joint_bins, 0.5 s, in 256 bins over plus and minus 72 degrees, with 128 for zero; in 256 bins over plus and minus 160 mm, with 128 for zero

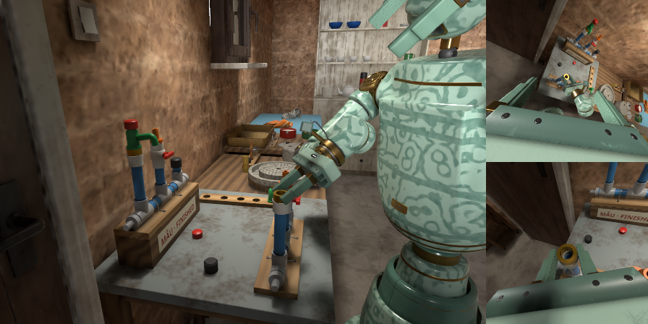R joints 60 1 -67 111 45 -132 -68, 513 53 969, 81 6 -58, 8 -100 0, 37. L joints 115 61 -48 110 -109 117 9, 436 237 1285, 48 -48 -73, -32 -87 36, 110. Torso joints 277. Base. Camera 728 627 1242, -21 -93 -31, -98 22 -1

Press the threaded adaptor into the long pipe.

127 130 123 126 123 135 129 0 128 128 128 128 128 128 128 255 128 128 128 128
